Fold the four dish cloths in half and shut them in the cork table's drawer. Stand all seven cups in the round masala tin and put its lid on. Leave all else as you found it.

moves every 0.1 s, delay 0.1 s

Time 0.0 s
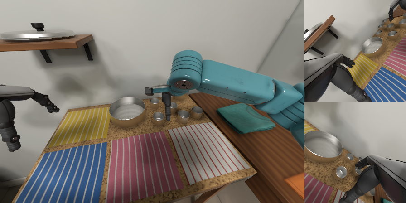C537 R513571334500600500496500600096t515488623i521606624m504606625e585540297 L426552294500600500504500400096t515512623i521394624m504394625e370544248 E499537

hold
E491505
E467517
E434534
E402550
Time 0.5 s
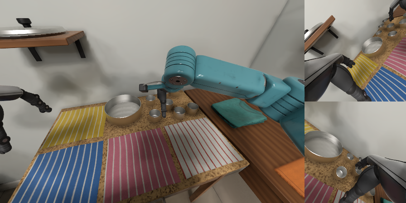C539 R505571336500600500489500599096t515488623i521606624m504606625e580539304 L421552289500600500512500401096t515512623i521394624m504394625e369543238 E494539

E379562
E371567
E378563
E400551
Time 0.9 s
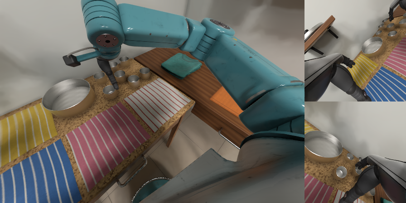C554 R453565327500600500441500581096t515488623i521606624m504606625e533534336 L402546246500600500559500419096t515512623i521394624m504394625e381538176 E465554

E434534
hold
hold
hold
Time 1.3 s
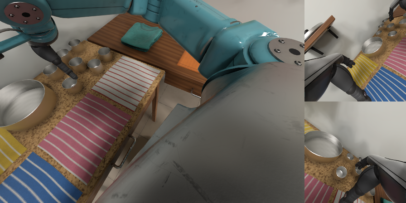C562 R427563312500600500421500561096t515488623i521606624m504606625e502531343 L402544219500600500579500439096t515512623i521394624m504394625e402536146 E449563

hold
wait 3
E508498
E524494
E548488
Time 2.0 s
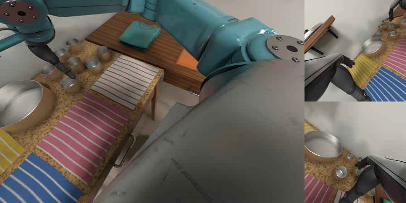C562 R428563313500600500421500562096t515488623i521606624m504606625e503531343 L402544220500600500579500438096t515512623i521394624m504394625e401536147 E449563

E574481
E600475
E624469
E643464
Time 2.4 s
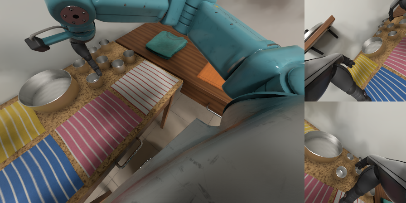C559 R451564328500600500440500580096t515488623i521606624m504606625e531532338 L402545246500600500560500420096t515512623i521394624m504394625e382537175 E465559

E658460
E668458
E673457
E672457
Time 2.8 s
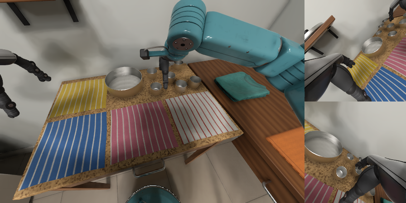C549 R520567336500600500502500600096t515488623i521606624m504606625e589535294 L430548301500600500498500400096t515512623i521394624m504394625e371540258 E503549

E666459
E655462
E639465
E618470
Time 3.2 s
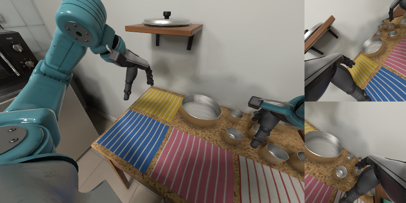C539 R586571293500600500569500572096t515488623i521606624m504606625e609539216 L496552328500600500431500428096t515512623i521394624m504394625e424543336 E545539

E594476
E567484
E539491
hold
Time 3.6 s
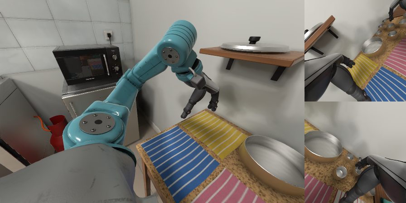C532 R606573248500600500594500534096t515488623i521606624m504606625e592542168 L541554319500600500406500466096t515512623i521394624m504394625e479546358 E571532

hold
hold
hold
hold
hold
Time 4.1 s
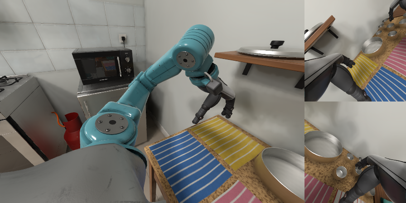C531 R607574241500600500596500528096t515488623i521606624m504606625e588542162 L547555316500600500404500472096t515512623i521394624m504394625e488546359 E575532

E498500
E485502
E460505
E428509
E397513
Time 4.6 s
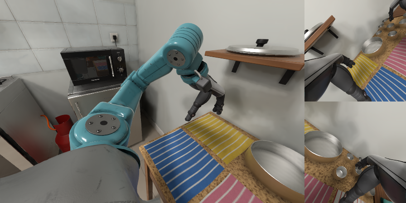C532 R605573251500600500593500537096t515488623i521606624m504606625e594542171 L538554320500600500407500463096t515512623i521394624m504394625e475546357 E569532

E372517
E355519
E349520
E354519
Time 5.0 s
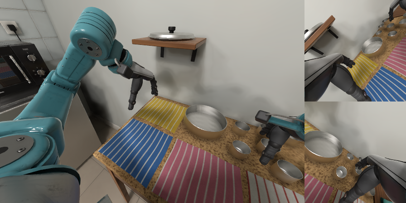C536 R577572303500600500559500581096t515488623i521606624m504606625e610540230 L483553327500600500441500419096t515512623i521394624m504394625e410544325 E537536

E369517
E394514
E426510
hold
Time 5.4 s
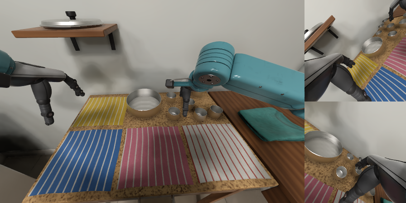C540 R526570333500600500508500600096t515488623i521606624m504606625e593538288 L434551303500600500492500400096t515512623i521394624m504394625e373543263 E506541

hold
hold
hold
hold
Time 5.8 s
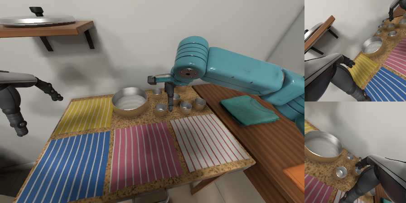C541 R516570335500600500498500600096t515488623i521606624m504606625e587538296 L427551297500600500502500400096t515512623i521394624m504394625e370543251 E500541

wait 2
B499500500
B493500502
B483500504
B473499507
B464499509
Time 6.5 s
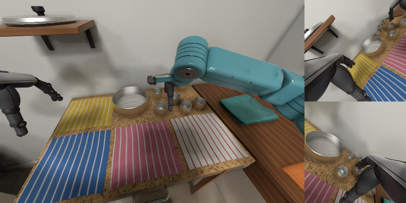C541 R516570335500600500498500600096t515488623i521606624m504606625e587538296 L427551297500600500502500400096t515512623i521394624m504394625e370542251 E500541

B456499511
B449499513
B443499515
B438498516
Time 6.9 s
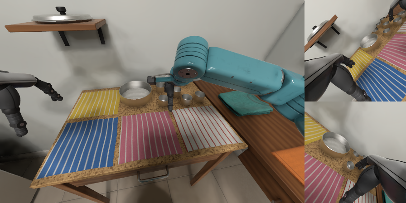C541 R516570335500600500498500600096t515488623i521606624m504606625e587538296 L427551297500600500502500400096t515512623i521394624m504394625e370543251 E500541

B435498516
B433498517
B432498517
B433498517
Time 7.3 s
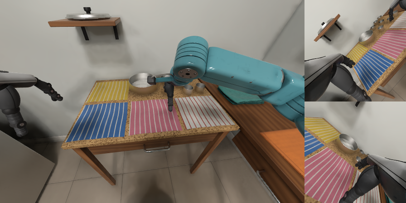C541 R516570335500600500498500600096t515488623i521606624m504606625e587538296 L427551297500600500502500400096t515512623i521394624m504394625e370543251 E500541

B436499516
B441499515
B446499514
B452498513
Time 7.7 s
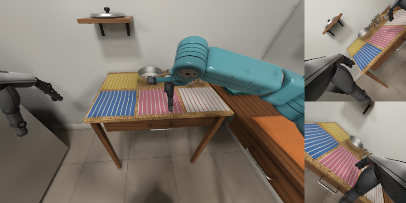C541 R516570335500600500498500600096t515488623i521606624m504606625e587538297 L427551297500600500502500400096t515512623i521394624m504394625e370543251 E500541

B459499511
B468499508
B477500506
B486500503
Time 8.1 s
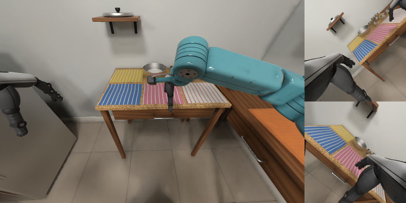C541 R516570335500600500498500600096t515488623i521606624m504606625e587538297 L427551297500600500502500400096t515512623i521394624m504394625e370543251 E500541

hold
hold
hold
hold
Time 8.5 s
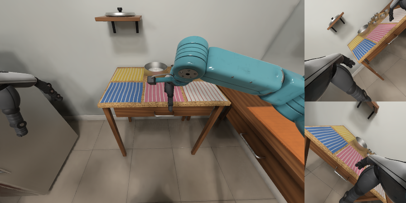C541 R516570335500600500498500600096t515488623i521606624m504606625e587538296 L427551297500600500502500400096t515512623i521394624m504394625e370543251 E500541

hold
hold
hold
E500512
E500538
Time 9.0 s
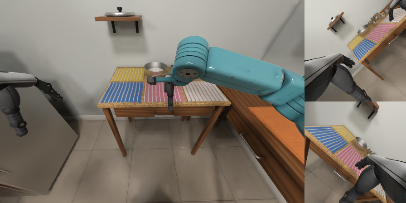C541 R516570335500600500498500600096t515488623i521606624m504606625e587538296 L427551297500600500502500400096t515512623i521394624m504394625e370543251 E500541

E500569
E500590
E500591
E500569
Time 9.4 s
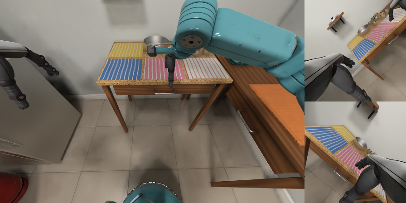C554 R516565338500600500498500600096t515488623i521606624m504606625e587533299 L427546300500600500502500400096t515512623i521394624m504394625e370538254 E500555

hold
hold
hold
hold
